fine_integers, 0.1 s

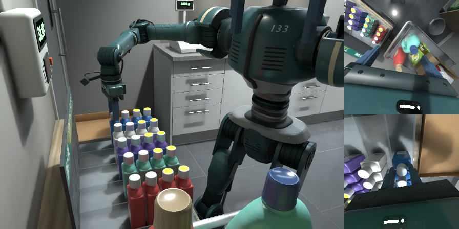R 415 -350 131, 1 0 -100, -25 -97 0, 36. L 438 199 479, 0 0 -100, 0 100 0, 110. Base. Camera 834 409 529, -61 -67 -42, -74 67 1
41537,-35038,13098,-31134,3997,-93,3560,43770,19888,47936,-10,31405,-5,11000,0,0,0

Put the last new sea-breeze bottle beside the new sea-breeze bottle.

41538,-35036,13398,-31150,4003,-81,4660,43775,19885,47936,-10,31405,-5,11000,-2,-4,0
